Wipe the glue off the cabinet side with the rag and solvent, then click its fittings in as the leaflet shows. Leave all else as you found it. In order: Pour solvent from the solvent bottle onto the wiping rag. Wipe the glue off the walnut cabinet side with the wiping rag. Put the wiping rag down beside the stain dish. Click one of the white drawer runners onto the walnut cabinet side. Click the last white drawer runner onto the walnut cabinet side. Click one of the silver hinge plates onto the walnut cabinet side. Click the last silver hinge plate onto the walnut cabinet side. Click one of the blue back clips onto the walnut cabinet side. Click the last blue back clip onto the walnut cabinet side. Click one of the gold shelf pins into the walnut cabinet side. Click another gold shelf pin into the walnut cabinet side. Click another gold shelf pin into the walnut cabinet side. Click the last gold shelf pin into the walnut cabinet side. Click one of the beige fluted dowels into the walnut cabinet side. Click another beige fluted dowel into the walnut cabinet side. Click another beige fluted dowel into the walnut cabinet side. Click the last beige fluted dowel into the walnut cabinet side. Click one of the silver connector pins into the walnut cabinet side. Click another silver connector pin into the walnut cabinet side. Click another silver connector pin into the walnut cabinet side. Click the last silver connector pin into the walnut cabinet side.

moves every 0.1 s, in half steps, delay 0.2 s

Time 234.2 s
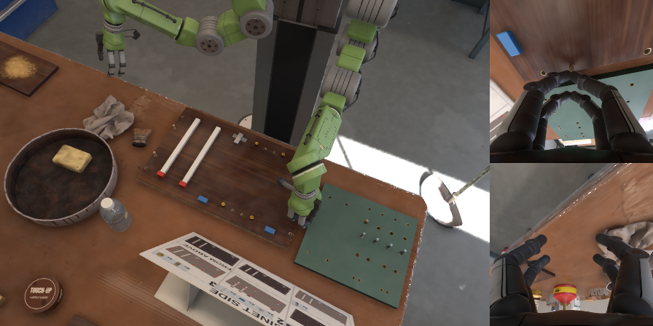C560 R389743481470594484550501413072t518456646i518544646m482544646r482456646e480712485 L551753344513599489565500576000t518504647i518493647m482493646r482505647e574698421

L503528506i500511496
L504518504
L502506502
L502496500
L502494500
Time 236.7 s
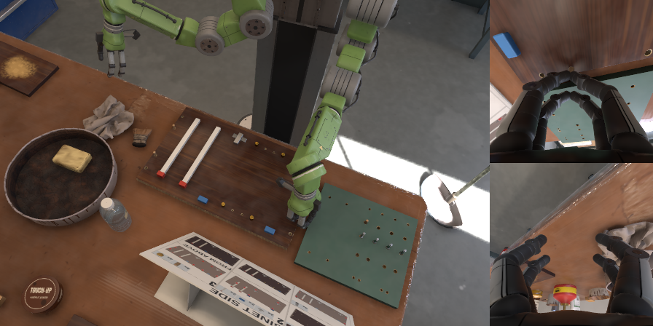C560 R389743481470594484550501413072t518456646i518544646m482544646r482456646e480712485 L551754344513599489565500576000t518504646i518492647m482493647r482504647e574698422

Li500514495m500511495r500489495
Lt500491496i500515493m500513494r500488494
Li500516492m500514493r500486493
L504490500t500492496i500513493m500512494r500488494
L508472501t500500498i500504496m500503497r500498497
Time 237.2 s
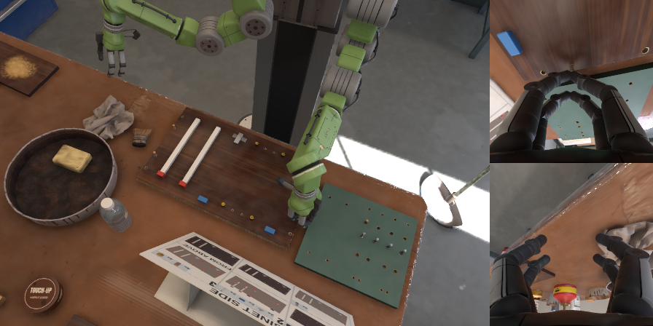C560 R389743481470594484550501413072t518456646i518544646m482544646r482456646e480712485 L551753344513599489565499576000t518504647i518493647m482493646r482504647e574697421

L524464500t500509500i500494499m500494500r500508500e508494501
L550476501t500512500i500490500m500490500r500512500
L578490500500498500500t500509501i500492501m500492501r500510501
L597496498
L607496495
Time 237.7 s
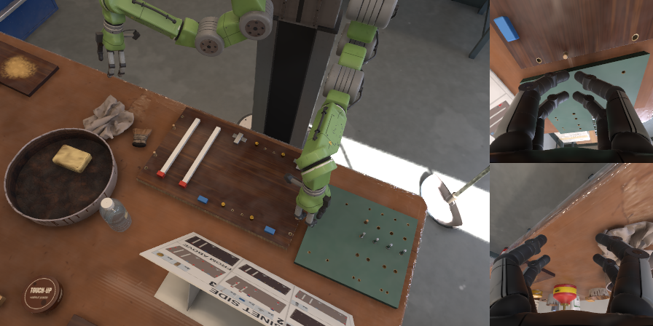C560 R389743481470594484550501413072t518456646i518544646m482544646r482456646e479712485 L556747344513599489565500576006t518512646i518489646m482489646r482510646e576696422

L609498495i500499500
L609498497
L609498499500498500500
L601498498
L589502497498498498500
